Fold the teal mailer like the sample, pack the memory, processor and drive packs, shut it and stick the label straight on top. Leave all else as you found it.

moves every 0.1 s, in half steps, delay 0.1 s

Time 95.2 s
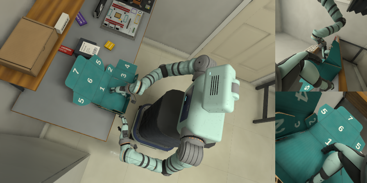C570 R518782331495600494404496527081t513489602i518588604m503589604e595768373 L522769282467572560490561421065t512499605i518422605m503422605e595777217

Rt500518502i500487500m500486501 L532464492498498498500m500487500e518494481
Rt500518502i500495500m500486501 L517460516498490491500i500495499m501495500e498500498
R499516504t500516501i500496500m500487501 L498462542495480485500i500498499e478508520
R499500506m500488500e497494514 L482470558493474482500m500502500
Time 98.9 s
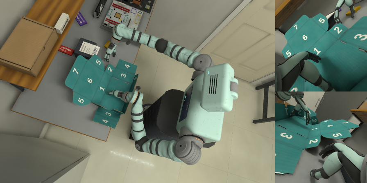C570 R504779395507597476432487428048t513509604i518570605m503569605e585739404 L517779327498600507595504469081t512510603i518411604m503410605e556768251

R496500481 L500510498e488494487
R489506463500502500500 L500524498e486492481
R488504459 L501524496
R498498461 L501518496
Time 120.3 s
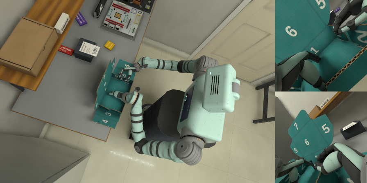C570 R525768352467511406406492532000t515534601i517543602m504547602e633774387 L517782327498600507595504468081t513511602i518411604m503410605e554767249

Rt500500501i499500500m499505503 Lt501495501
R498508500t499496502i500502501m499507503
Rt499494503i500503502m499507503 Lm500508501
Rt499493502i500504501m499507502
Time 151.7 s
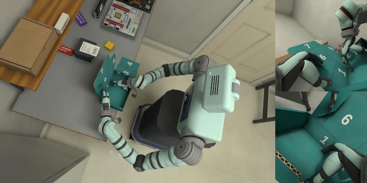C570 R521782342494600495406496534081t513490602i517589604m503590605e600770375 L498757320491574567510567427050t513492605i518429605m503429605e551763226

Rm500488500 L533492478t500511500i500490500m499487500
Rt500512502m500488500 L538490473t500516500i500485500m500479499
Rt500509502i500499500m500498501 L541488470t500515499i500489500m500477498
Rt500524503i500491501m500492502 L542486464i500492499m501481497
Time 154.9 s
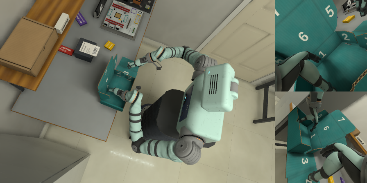C570 R543764377469595510410474465064t513501605i518578605m504578606e633760408 L516775330499600509593504462081t513511603i518411604m503410605e550764250

R552530568514470511500e605456515
R552530566514468511500e593450513 L501498496500500500500
R552530566514468511500e580450510
R552530564514470511500e565456503
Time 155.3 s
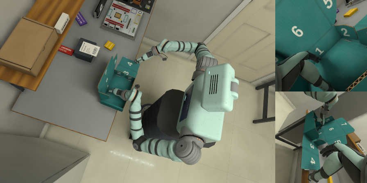C570 R555771392459591510424472442064t513501605i518578606m504578606e658751412 L516778330500600507594502466081t513511603i518411604m503410605e552765252

R550530543512472511500e551476490
R542528486509478508500 L500496498
R532526433507486506500
R527522408505490503500
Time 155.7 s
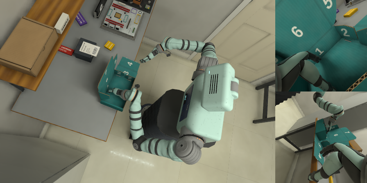C570 R564778396451587509438472427064t513501605i518578606m504578606e670745410 L516778331500600507594502466081t513511603i518411604m503410605e552765252

R520516412504494501500
R510508451
R503500484
hold
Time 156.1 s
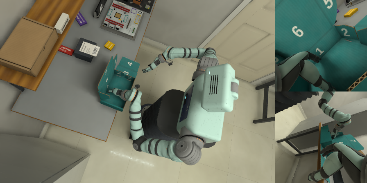C570 R568781382450586509440473424064t513501605i518578606m504578606e674750403 L516778330500600507594502466081t513511603i518411604m503410605e552765252

hold
hold
hold
R501496496 L499498494
R501498496
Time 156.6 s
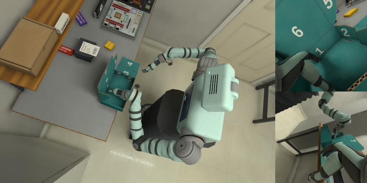C570 R568781382450586509440473424064t513501605i518578606m504578606e674750403 L516778330500600507594502466081t513511603i518411604m503410605e552765252

R501498496
hold
hold
R500522498e499516485 L500510498
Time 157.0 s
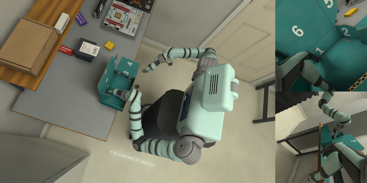C570 R568781381450586509441473424064t513501605i518578606m504578606e674751403 L516778330500600507594502466081t513511603i518411604m503410605e552765252

R498546498 L500524498
R494550499 L501526496
R489544502 L503522496
R480524506 L502520498
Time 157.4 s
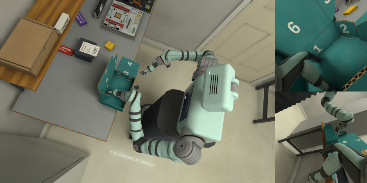C570 R567791381450586509441473424064t513501605i518578606m504578606e673754399 L516782330499600507594503466081t513511603i518411604m503410604e552766250

R471502510 Lm500501501
R469492510 Lt501500500m500501502
R472486509
R482474507498500502500e486500509 Lm501501502
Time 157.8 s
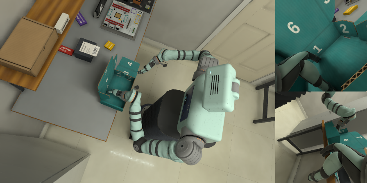C570 R561792384450586509441473424064t513501605i518578606m504578606e668757401 L516782330499600507594503466081t512511603i518411604m503410604e552765250

R495466505496500501500
R498460502493500503500 Lm501502502
R496456497489500504500
R493454493486498507500m498501500 Lt501500500
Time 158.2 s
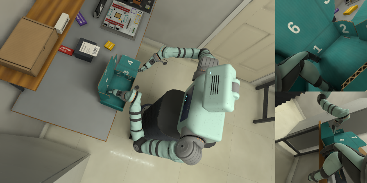C570 R560785384449586505441469425064t513501605i518578606m505577606e666755404 L516782330499600507594504466081t512511603i518411604m503409605e552765250

R490452488484496509500m498501499 Lt502500500
R488454481480494508500
R485456474480492510500m498502499 Lm501503502
R480462467481490512500m498503500 Lt502499500
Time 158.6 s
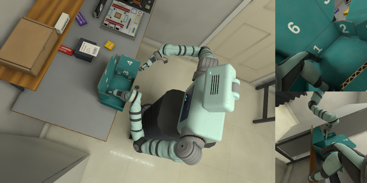C570 R558776380444582492447456428063t513501605i518578606m504576605e666753406 L516782330499600507594504466081t512511603i518411604m503409605e552766250

R477466463481490512500
R476472458482490511500m499504500e475530483
R476480456483490511500e474532478 Lt502498500m501503502
R485488472490494508500 Lt502497500
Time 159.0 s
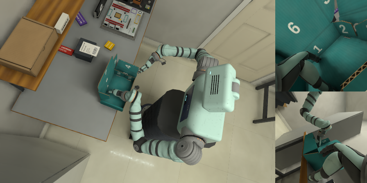C570 R554769372438575476457442431064t513501605i518578606m502577605e661757404 L516782330499600507594504466081t512511603i518411604m503409605e552765250

R494494491 Lt503496501
L500520498t503495502
Lt503494502m501504502
Rm501501501 Lm501505502
Lt503495501
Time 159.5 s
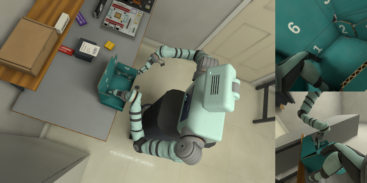C570 R552768369436572473459439432065t513501605i518578606m502579605e659760403 L516782330499600507594504466081t513511603i518411604m503409605e552765250

R496500499m501501500
R494500501
Rm501500500 Lm501506502
R496500499m501500500
Lm501507502
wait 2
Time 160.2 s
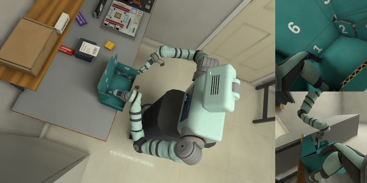C570 R552769369436572473459439432065t513501605i518578606m504578605e658760403 L516782330499600507594504466081t513510603i518411604m504409605e552765250

hold
Rm500499500 Lm500507502
Lm500508502
hold
hold
hold
Lm500509502
hold
Lt502495501
hold
hold
hold
Rm499501500 Lm501510502
hold
hold
Rm500501499 Lt502495501
hold
Lm500511502
Rm500502500
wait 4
Rm501502501
R504498499 Lm501512503
R520494500
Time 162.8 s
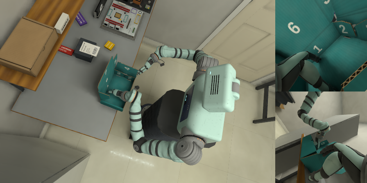C570 R552769369436572473459439432064t513501605i518578606m503578605e658760403 L516782330499600507594504466081t513511602i518411604m503410605e552765250

R531488498
R532478494
R522468500500500498500m500499500 Lm500512502
R504464521499500494500
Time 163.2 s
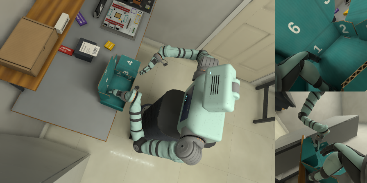C570 R558766369436572473459439432065t513501605i518578606m504579606e665757402 L516782330498600507594504466081t513511602i518411604m504410605e552765250

R483468543498500487500
R463480564498500481500
R452490578499502477500
R449494581501502476500 Lt501495501
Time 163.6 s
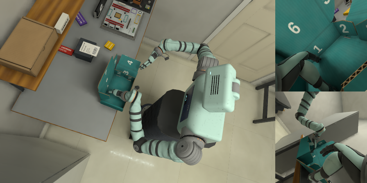C570 R556760378443578472454442432065t513501605i518578606m504578606e660749412 L516782330498600507594504466081t513511602i518411604m503410605e552765250

R449496581500502478500 Lm500513502
R451500580501502486500
R461512563502500492500
R475530532
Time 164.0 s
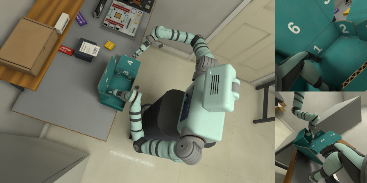C570 R545760397456585473445450433065t513501605i518578606m504578606e647742421 L516782330498600507594504466081t513511602i518411604m503410605e552765250

R488542508
R495546497 Lt501495501
R497536493500502500500
R499518496 Lm501513502
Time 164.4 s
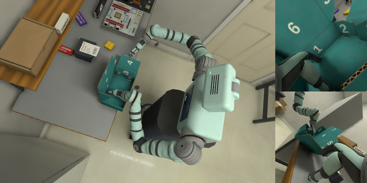C570 R542769401457586473445451433065t513501605i518578606m504578606e642746419 L516782330498600507594504466081t513511602i518411604m503410605e552765250

hold
hold
hold
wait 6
R494500489
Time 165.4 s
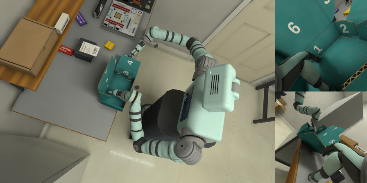C570 R542771401457586473444451433065t513501605i518578606m504578606e642747418 L516782330498600507594504466081t513511602i518411604m504410605e552765250

R488498477500498500500
R483478464498492500500
R477460454496484499500 Lt500495501
R472456447494480501500
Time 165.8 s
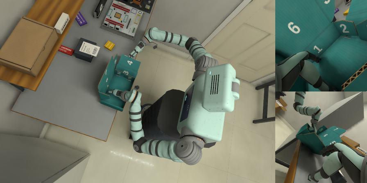C570 R540769396458586471446450432065t513501605i518578606m504578606e640747419 L516782330498600507594504466081t513511602i518411604m504410605e552765250

R472462445489478502500
R472470447487476503500
R470478449487474505500m499500499
R471484451489476506500
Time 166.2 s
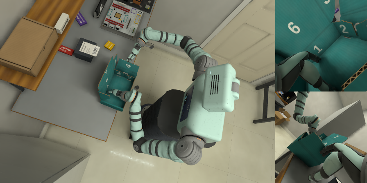C570 R534761384462583458459445428064t513501605i518578606m504578606e629747419 L516782330498600507594504466081t513511602i518411604m504410605e552765250

R475490452491480506500
R478494457493488507500
R484496460493496507500
R485500462493498505500
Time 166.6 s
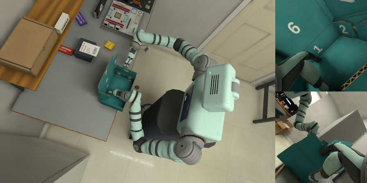C570 R528759373466577447472438427064t513501605i517577606m503578605e618750415 L516782330498600507594504466081t513511602i518411604m504411605e552765250

R485504464m501500500
R486508467i501502499
R490512469
R489516473i501503499 Lm500512503
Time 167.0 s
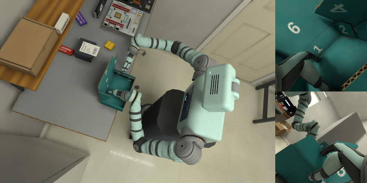C570 R525760366465575444475435429063t513501605i517575606m504578605e615753411 L516782330498600507594504466081t513511602i518411604m503410605e552765250

R489518473504502499500i501504500
R492520478511502496500i500503500
R493520484516500493500
R496516491518500493500
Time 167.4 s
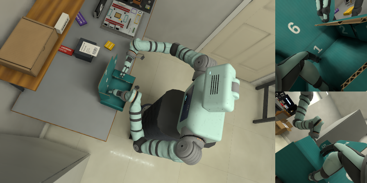C570 R524764361465577447473437427065t513501605i518579605m504578605e613755409 L516782330498600507594504466081t513510602i518411604m503410605e552765250

R497510495520500494500
R497510495520500492500 Lm501512502
R497508495518500491500i500499501m499499501
R498504498511500496500
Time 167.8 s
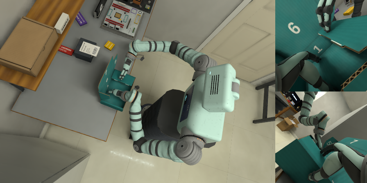C570 R523768360470586458470450419065t513501605i518580605m504578605e611752411 L516782330498600507594504466081t513510602i518411604m503410605e552765250

Ri500498501
Ri500498500
Ri500498500m500499500
Ri500498500
hold
Ri500498500
Ri500497500m501499500
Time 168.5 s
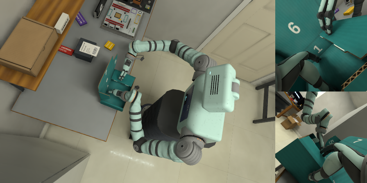C570 R523768360471588462470454417065t513501605i518579605m503578606e610750412 L516782330498600507594504466081t513511602i518411604m504410605e552765250

Lm500513502
R496500497504500499500t500504500i500495500m500495500 Lm500513502
R494502491511502498500t500509500i500490500m500489500 Lm500513501
R494506489514502501500t500510500i500488500m500488500
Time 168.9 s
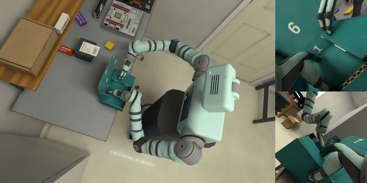C570 R523768359471589464469456416060t513503605i518576605m504575606e609750412 L516782330498600507594504466081t513511602i518411604m503410605e552765250

R497512493518504504500t500498500i500488500m500488500
R498516498522504504500t500505500i500498500m500499499
R496518499523506507500t500507500m500503499
R496516501524506511500t500511500i500499500m500500499
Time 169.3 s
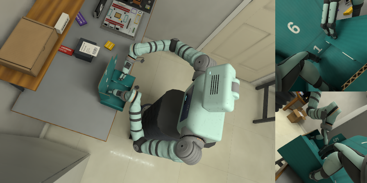C570 R522771359468592479468468411049t513505605i518567605m503566605e609749413 L516782330499600507594503466081t513511602i518411604m503410605e552765250

R498518502524506513500t500508500
R498520502524504513500i499495500 Lt500495501
R496518501526504513500i499494499m500497500 Lm501513503
R495516503526504513500t500505499i500493499m500497500
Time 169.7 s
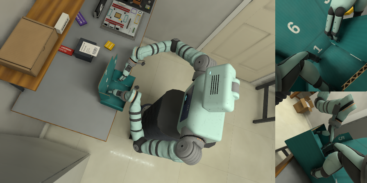C570 R522775360458591497467481408042t513511605i518567605m504565605e610749413 L516782330499600507594503466081t513511602i518411604m503410605e552765250

R497514504524504513500t500505499m500497500
R497510504519502508500t500505499i500494500m500497500
R497504504512500502500t500505499i500494500m500496500
Rt500506500i500494500m500496500
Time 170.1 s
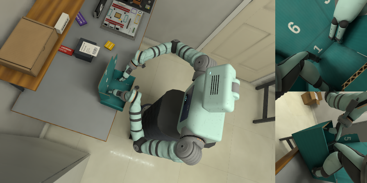C570 R521777361451586512466493406034t513515604i518562605m504562605e611751412 L516782330499600507594504466081t513511602i518411604m504410605e552765250

R498500502t500507499i500493499m500496499 Lt499495501
Rt500508499i499493499m500496500
Rt500510498i499492498m500496499
Rt500511498i499492498m500496500 Lm500513503
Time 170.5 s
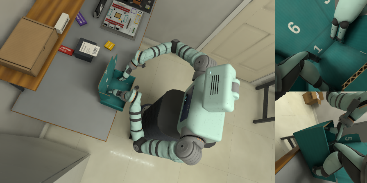C570 R521778362451586513466494406026t513518604i518558605m504557604e611751412 L516782330499600507594504466081t513511602i518411604m504410605e552765250

Rt500512498i500492499m500496500
R498500498t500513498i500492499m500497500
R498502500t500515497i500492498m500496499
R500502502t501516496i500490498m500495499 Lm501513502
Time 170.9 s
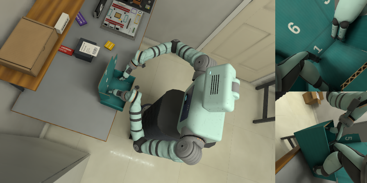C570 R521778362451586513466494406021t513520604i518555605m504554604e611751412 L516782330498600507594504466081t512510602i518411604m503410606e552765250

R500502502t501517495i500489497
R499504504t501518495i499487496m500494498
R501504504t501519494m500493497
R501504506i499486495
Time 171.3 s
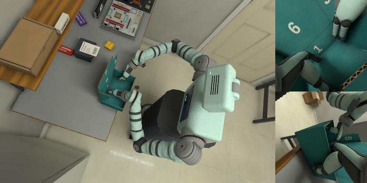C570 R521778363451586513466494406019t513523604i518555605m503553605e612750413 L516782330498600507594504466081t513510602i518411604m504410605e552765250

R500504508
Rt501519494i500484495m501491497
R500504508t501520493i500482494m501490496
hold
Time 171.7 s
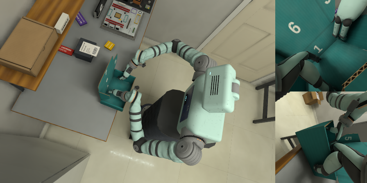C570 R522778363451586512466494406018t513524604i518556605m503554605e612750413 L516782330498600507594504466081t514510602i518411604m504410605e552765250

Rt501521492i499480492m500489495 Lm499513502
Lt498495501
Rt502522492i499479492m500488495
Rt502523491m501488495 Lt497495500m499513501
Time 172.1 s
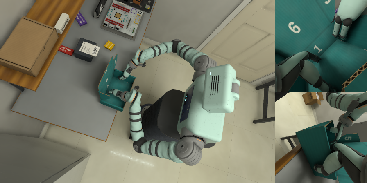C570 R522778363451586512466494406017t513525603i517555605m503554605e613750413 L516782330498600508594504466081t514510602i518411604m504410605e552765250

Rt502524491i500478492
Rt502525490i499478491m501487495
hold
Rt501521492i496481493m500489496 Lm499514502
